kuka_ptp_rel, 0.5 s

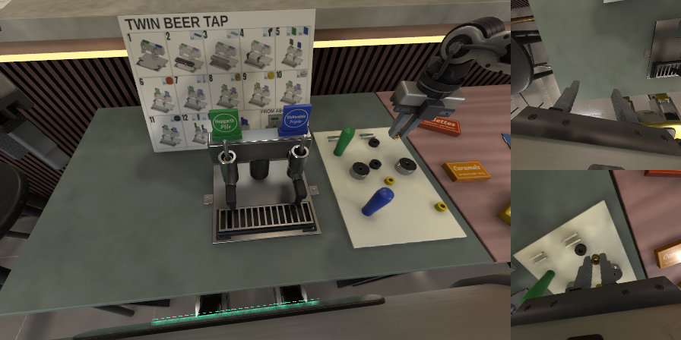R joints 98 69 -110 92 -88 78 -142, 444 -404 61, 1 0 -100, -26 -96 0, 15. L joints 96 72 -74 128 -75 106 -142, 321 274 210, 0 0 -100, -34 -94 0, 59. Torso joints 331. Base. Head -6 55. Camera 112 -8 427, 57 -6 -82, -10 -99 0

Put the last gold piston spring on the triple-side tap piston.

R: PTP_REL {A1 6.90, A2 -2.72, A3 2.16, A4 17.01, A5 2.30, A6 6.60, A7 19.32}
R: GRIP(13.4)
L: PTP_REL {A1 -0.22, A2 0.06, A3 -0.13, A4 0.12, A5 -0.25, A6 -0.23, A7 -0.02}
SET_torso({t1 1.8})
